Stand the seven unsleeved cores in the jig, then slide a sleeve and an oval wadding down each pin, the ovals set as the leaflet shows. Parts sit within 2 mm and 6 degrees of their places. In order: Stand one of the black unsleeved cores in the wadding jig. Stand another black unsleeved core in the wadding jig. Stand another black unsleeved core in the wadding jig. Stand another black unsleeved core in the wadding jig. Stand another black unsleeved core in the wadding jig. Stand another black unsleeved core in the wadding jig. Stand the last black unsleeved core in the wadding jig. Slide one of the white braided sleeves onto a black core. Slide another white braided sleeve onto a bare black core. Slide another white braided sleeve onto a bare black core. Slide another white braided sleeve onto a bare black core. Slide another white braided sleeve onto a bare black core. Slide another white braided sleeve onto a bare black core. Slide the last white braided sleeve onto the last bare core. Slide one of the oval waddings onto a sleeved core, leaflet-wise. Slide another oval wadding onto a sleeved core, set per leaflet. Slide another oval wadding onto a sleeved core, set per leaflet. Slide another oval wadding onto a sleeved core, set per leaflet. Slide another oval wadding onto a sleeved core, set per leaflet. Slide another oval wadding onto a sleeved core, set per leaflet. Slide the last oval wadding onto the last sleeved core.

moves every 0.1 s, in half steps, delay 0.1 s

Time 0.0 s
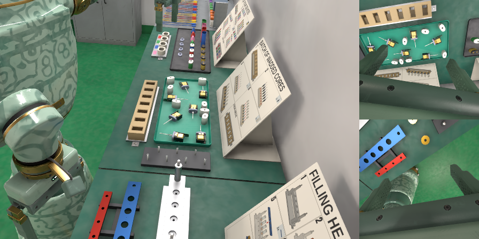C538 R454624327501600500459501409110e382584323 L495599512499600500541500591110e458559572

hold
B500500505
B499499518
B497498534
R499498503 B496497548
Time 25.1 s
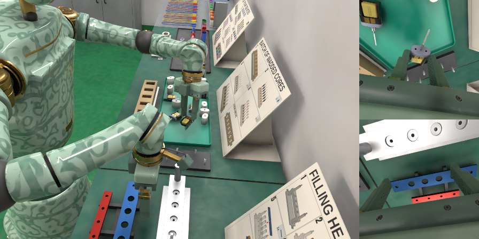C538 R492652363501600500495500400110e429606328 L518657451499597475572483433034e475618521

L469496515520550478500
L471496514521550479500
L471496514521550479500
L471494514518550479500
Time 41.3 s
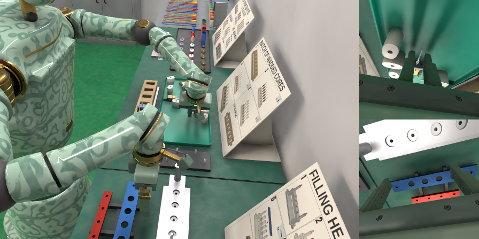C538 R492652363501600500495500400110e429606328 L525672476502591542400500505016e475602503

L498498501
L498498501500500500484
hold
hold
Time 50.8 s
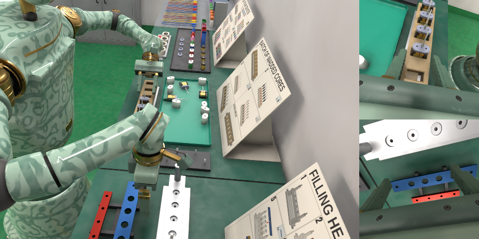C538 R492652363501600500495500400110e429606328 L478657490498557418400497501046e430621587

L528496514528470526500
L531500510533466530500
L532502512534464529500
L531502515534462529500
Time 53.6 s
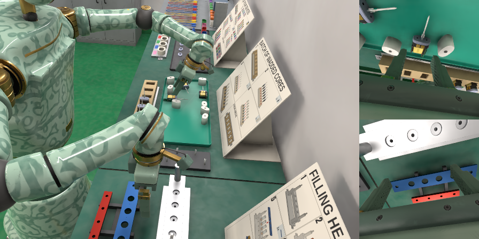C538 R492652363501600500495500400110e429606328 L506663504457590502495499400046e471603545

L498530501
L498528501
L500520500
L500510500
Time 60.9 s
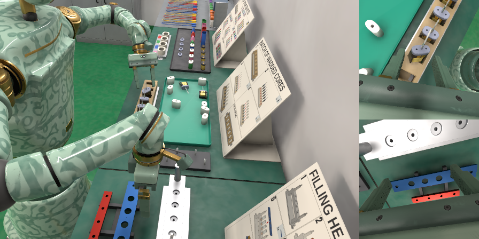C538 R492652363501600500495500400110e429606328 L477656497519584449404504471051e430614588

L498488492547462499500
L495486491546466500500
L493488492542470502500
L494492497530476501500
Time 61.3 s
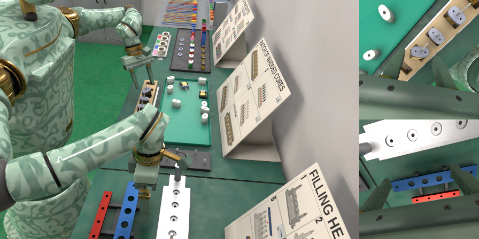C538 R492652363501600500495500400110e429606328 L476653494528595486415518450051e451611575

L495494498521486500500
L497496499510494501500
hold
hold
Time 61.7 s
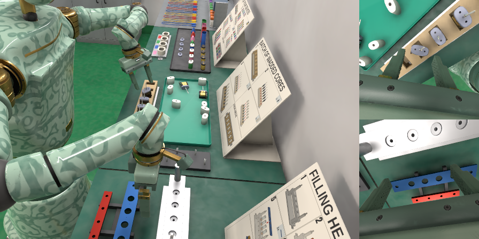C538 R492652363501600500495500400110e429606328 L476652494528596501420524445051e460606565

L498500501500500500500
L498500501502500499497
L502508499502498499500
L503514498
L504520500
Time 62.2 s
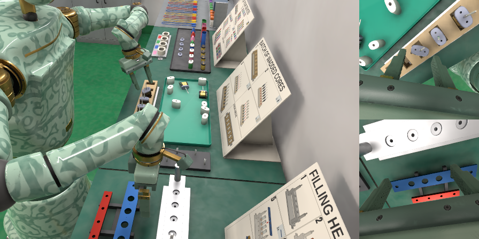C538 R492652363501600500495500400110e429606328 L476653494528596502420524445048e461606565

L507522501
L506520499
L504516500
hold
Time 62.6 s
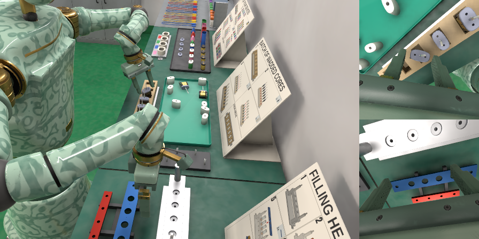C538 R492652363501600500495500400110e429606328 L478657494528596502420524444048e461608564

L500502500
hold
L498498501500500500482
L498498501
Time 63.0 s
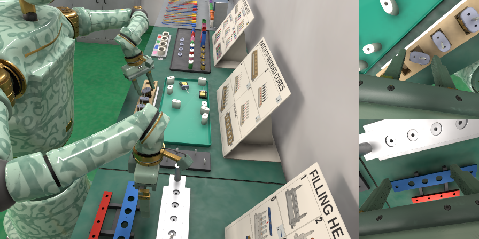C538 R492652363501600500495500400110e429606328 L478659494528596502421524444048e461609564

hold
hold
hold
L500500500500500500492
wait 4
L499488498
L499476494
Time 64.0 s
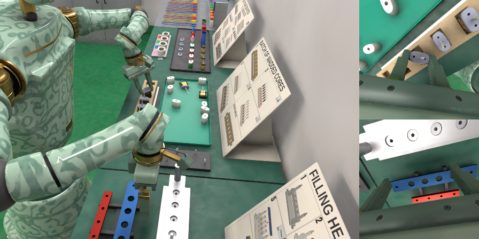C538 R492652363501600500495500400110e429606328 L478659494528596502420524444035e461609564

L498468492
L499468494498504501500
L501478497492514502500
L501492502484524504500
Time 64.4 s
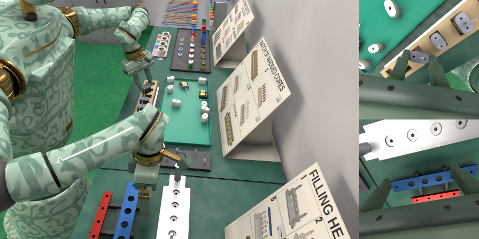C538 R492652363501600500495500400110e429606328 L478652492528596501420524445035e462606563

L498500505476536506500
L498500505471544509500
L498498505469548510500
L497496506469548510500
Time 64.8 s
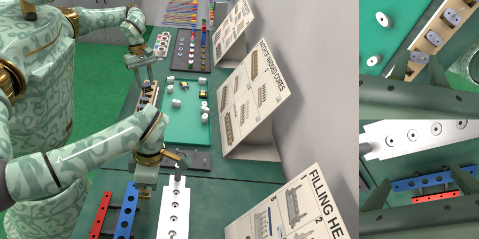C538 R492652363501600500495500400110e429606328 L478652493520596479407512464035e452610574

L497496506470544508500
L497496506473540508500
L496498505481530506500
L497498502489520504500
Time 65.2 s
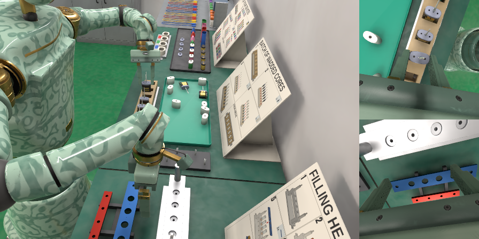C538 R492652363501600500495500400110e429606328 L478651494503589454400501496035e442614582

hold
L498500501498502501500
hold
hold
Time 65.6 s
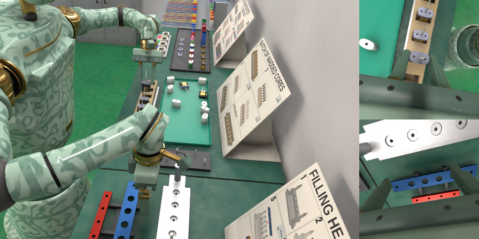C538 R492652363501600500495500400110e429606328 L477651495497586449400499505035e440614583

L501510502502498499500
L501522502
L501526502502498499500
L501526502
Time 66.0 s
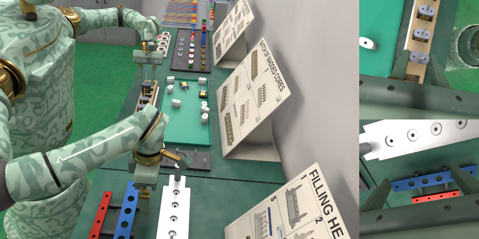C538 R492652363501600500495500400110e429606328 L477654495498586450400500504035e440615583

L500526500
L500526500
L498520501
L498514501
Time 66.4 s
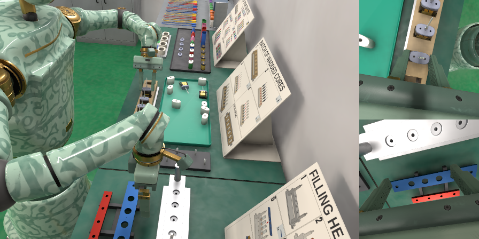C538 R492652363501600500495500400110e429606328 L478660495498587450400500503035e439617583

hold
L499502498
hold
hold
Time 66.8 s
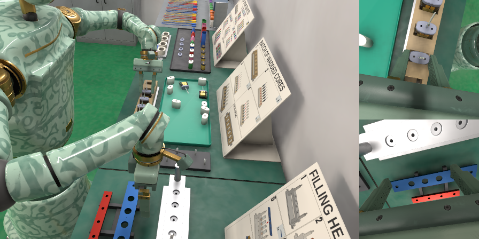C538 R492652363501600500495500400110e429606328 L478662495498587450400500503035e439618583

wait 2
L498498501500500500511
hold
L499496503
L499494503
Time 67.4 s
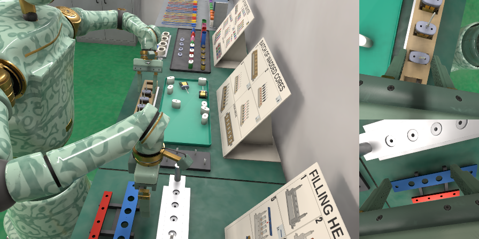C538 R492652363501600500495500400110e429606328 L478662495498587450400500503046e439618583

L500484504
L500470509
L500448516
L500434521501498502500
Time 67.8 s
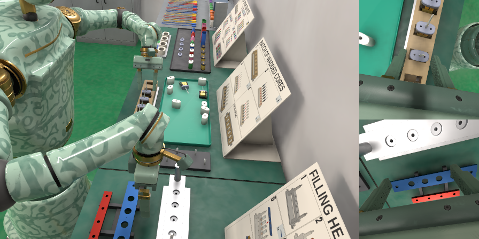C538 R492652363501600500495500400110e429606328 L478658496498587450400500503046e439616583

L506446515501488506500
L516466505501478513500
L525484495503466521500
L531494490504456528500
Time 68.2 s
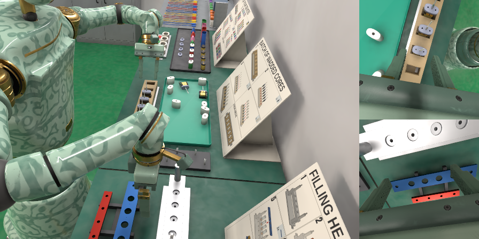C538 R492652363501600500495500400110e429606328 L480647499498587450400495494046e439612584

L533498486503450530500
L535496485503448530500
L533496486503448530500
L533496486505448529500
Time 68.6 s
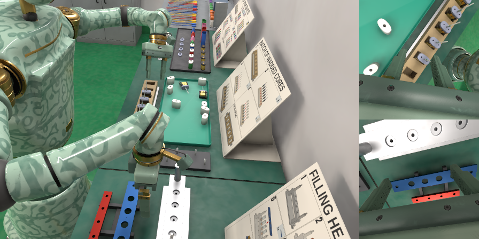C538 R492652363501600500495500400110e429606328 L487646497496587452412474459046e446613579

L535498485505448529500
L535498485503448530500e528496476
L534496488503450530500
L533494486504450528500
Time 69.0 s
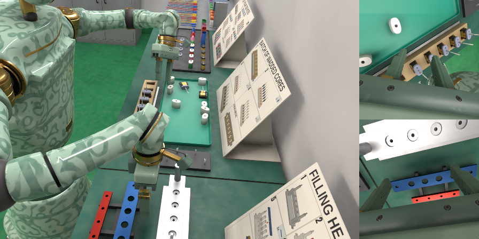C538 R492652363501600500495500400110e429606328 L495646494495588452443458429046e452613573

L533496486505448529500
L535496485503448530500
L535496485503448530500
L533496486505448529500
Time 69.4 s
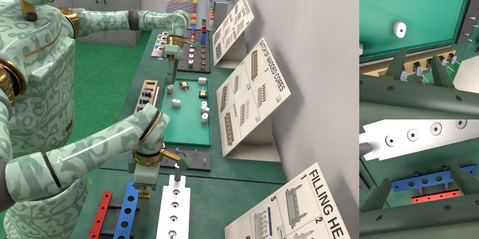C538 R492652363501600500495500400110e429606328 L502645491493588452485452414046e458613567

L533496486505448529500
L535496485503450530500
L535496485503450530500
L533496486505448529500
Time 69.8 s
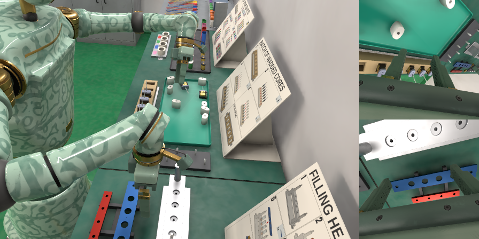C538 R492652363501600500495500400110e429606328 L510644488491587452530456415046e463613561

L535496485505448529500
L535496485502448529500
L535496485503448530500
L533496486505450529500
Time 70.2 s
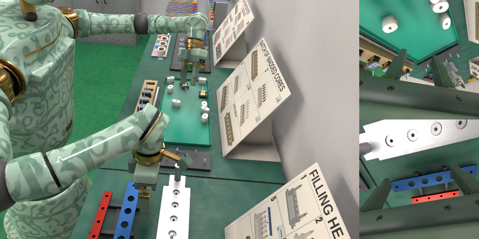C538 R492652363501600500495500400110e429606328 L518644484490586450569470434046e467613554

L535496485505450529500
L532498484504450528500
L529512486502458524500
L523524492502466520500
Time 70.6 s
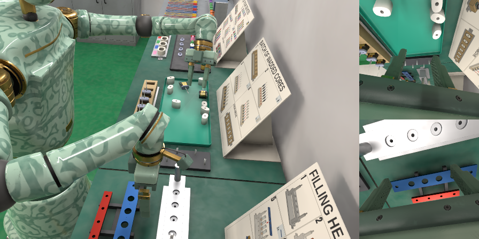C538 R492652363501600500495500400110e429606328 L526643481490585449593491466046e471612546

L513532495501480511500
L505530497501492502500
L500518500500498500500
hold
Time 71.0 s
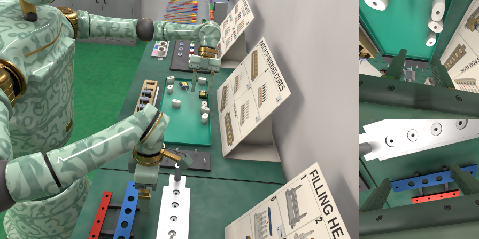C538 R492652363501600500495500400110e429606328 L529650480490585448598500482046e472615542

hold
R498488501
R498476501
R500460500
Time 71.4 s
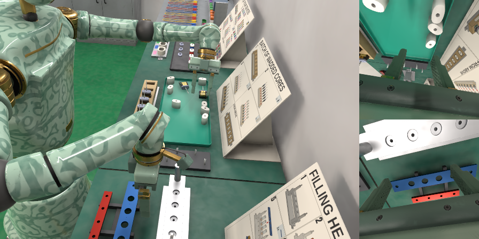C538 R492651363501600500495500400110e429606328 L529650480490585448598500482046e472615542

R500448500
R500454500
R498468501
R498484501
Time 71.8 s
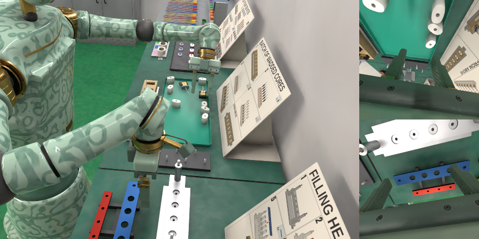C538 R492642363501600500495500400110e430602328 L529650480490585448598500482046e472615542

hold
hold
hold
B503503505
B507509514
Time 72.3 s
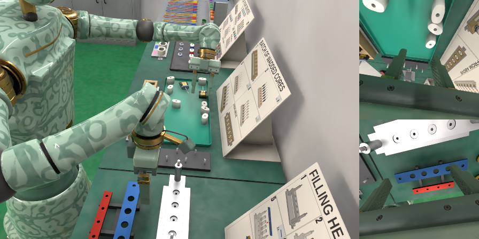C538 R492640363501600500495500400110e430601328 L529650480490585448598500482046e472615542

B511515523
B514519528
B516521531
B516520530
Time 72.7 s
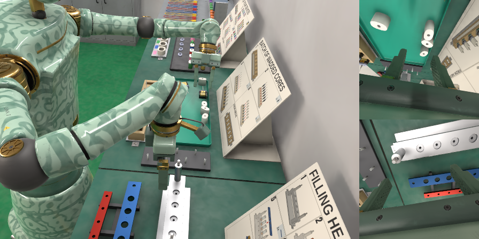C538 R502640376501600500501500400110e442601338 L532650495494585447599500488046e471615554

B513517526
B509512519
B505506510
hold
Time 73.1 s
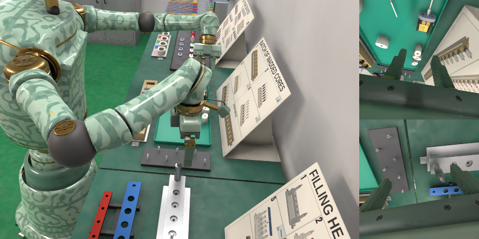C538 R515640394500600500509500400110e458601351 L535651515498585447600500496046e469615569

hold
hold
hold
hold
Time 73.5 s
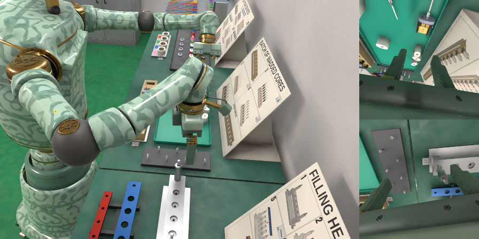C538 R515640395501600500509500400110e459601352 L535650516498585447600500496046e469615569

hold
L498508501
L499520503
L499536503
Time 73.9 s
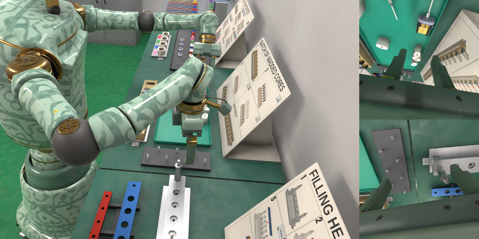C538 R515640395501600500509500400110e458601352 L535651516498585447600500496046e469615569

L501546502
L501540502
L499526503
L498512501
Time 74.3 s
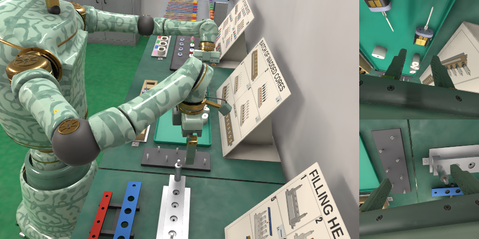C538 R515640395500600500509500400110e458601352 L535660517498585447600500496046e469620569

L498504501
hold
hold
L501506502502500499500
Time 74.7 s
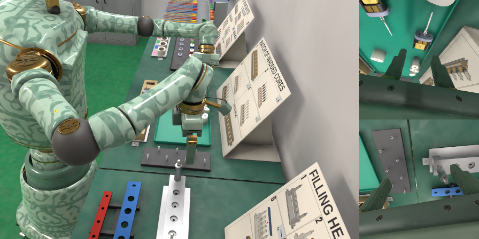C538 R515640395501600500509500400110e458601352 L535662517498585447600500496046e468621569

L501516502
L503526501501502497500
L503532501
L500528500
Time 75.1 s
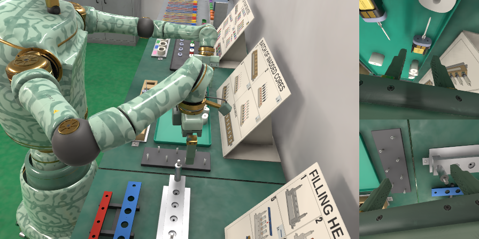C538 R515640395501600500509500400110e458601352 L536665517498585448600499495046e468622568

L498520501
hold
L500500500501498502484
L500498500501496502500
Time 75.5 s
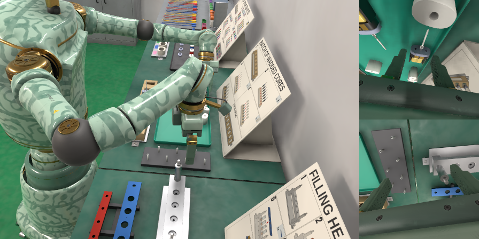C538 R515640395500600500509500400110e458601352 L536670517498585448600499495046e468624568

hold
L498500501500498500494
hold
hold
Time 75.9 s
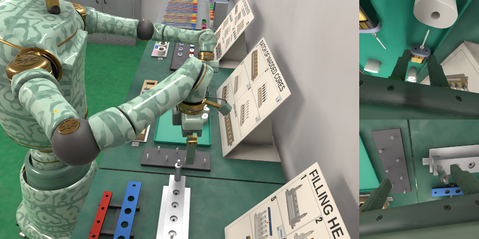C538 R515640395501600500509500400110e458601352 L536670517499585448600500497034e468624568

hold
hold
L500486500
L497468499500502500500
L493448499503508496500
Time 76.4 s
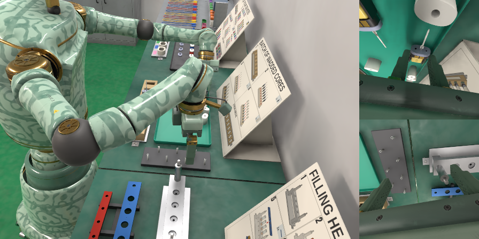C538 R515640395500600500509500400110e458601352 L536668518499585448600500497034e468624568

L487440501508516493500
L477452504512530489500
L470472503515540482500
L467488502517546481500
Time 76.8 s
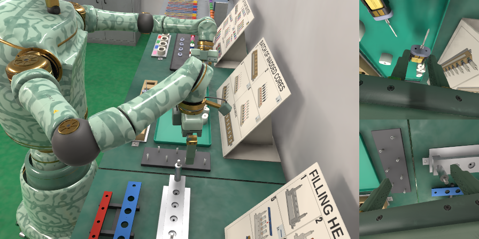C538 R515640395500600500509500400110e458601352 L533657518497589454598493480034e468617570

L465494503519550480500
L465496503520552478500
L465498503520550478500
L465498503521550479500
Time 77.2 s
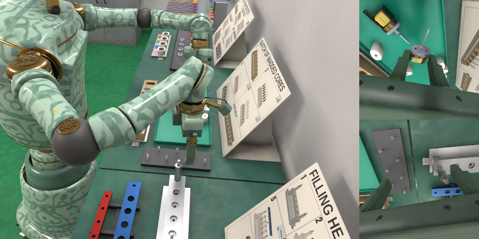C538 R515640395500600500509500400110e458601352 L525656518497595469581484444034e467612574

L468496504521550479500
L468496504520550478500
L467494502520550478500
L467494502521550479500
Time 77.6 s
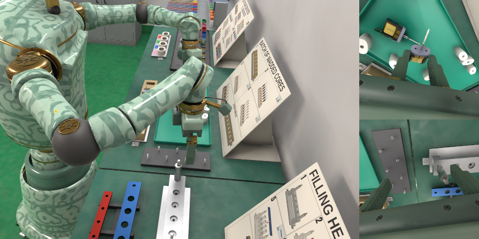C538 R515640395500600500509500400110e458601352 L518656519505599484551484416034e465608578

L469494501521552479500
L469496501517552477500
L468496500512550477500
L467494498505552477500
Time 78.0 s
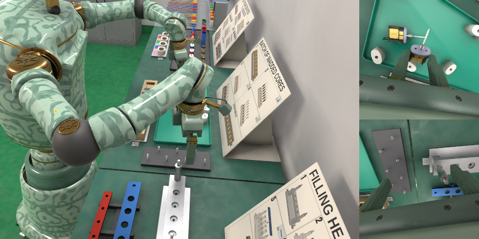C538 R515640395500600500509500400110e458601352 L512655519518598494512492401034e463604581

L468492495499552478500
L468492492490552478500
L467492491484552479500
L466492489479552479500
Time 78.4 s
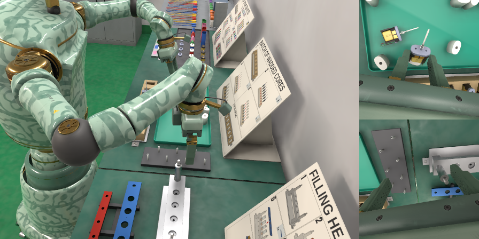C538 R515640395500600501509500400110e458601352 L505653518530594482472491405034e456605590

L464492488478550480500
L464492488477550483500
L464492488477552483500
L464490488478552480500
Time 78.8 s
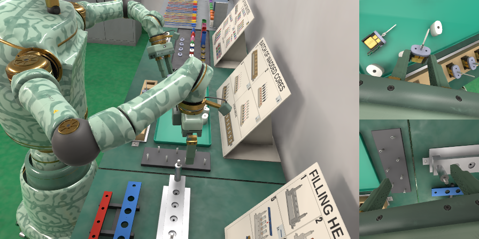C538 R515640395500600501509500400110e458601352 L497652515531584456436484425034e443610599

L462490489478550480500
L460490490476550481500
L461490492476552481500
L459490493476552481500
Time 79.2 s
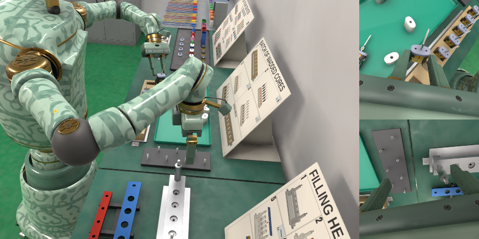C538 R515640395500600500509500400110e458601352 L489650513521571432410486458034e432613605

L459490493478550480500
L462492494479548482500
L466496496482542485500
L476508497487530489500
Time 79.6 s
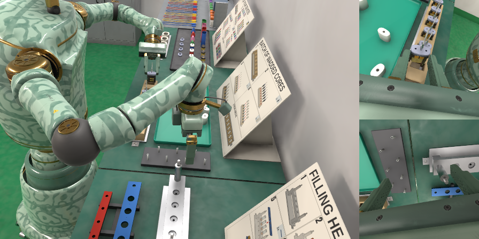C538 R515640395501600500509500400110e458601352 L481648511503557418400496494034e427616607

L486514499492516493500
L493512499
L497504499502502499500
hold
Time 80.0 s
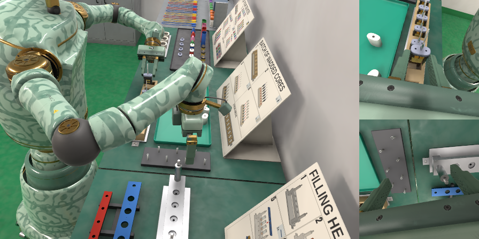C538 R515640395501600500509500400110e458601352 L478651511496553415400500505034e427619606

hold
L500508500
L502518499502500499500
L503526501
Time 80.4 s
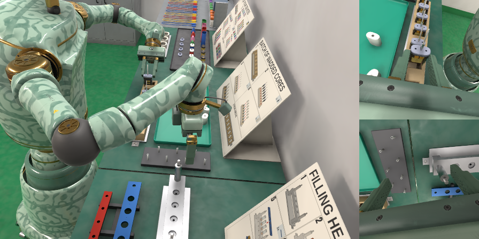C538 R515640395501600500509500400110e458601352 L478652511496553416400500505034e427619606

L503530501502500499500
L502532499
L500528500
L500522500
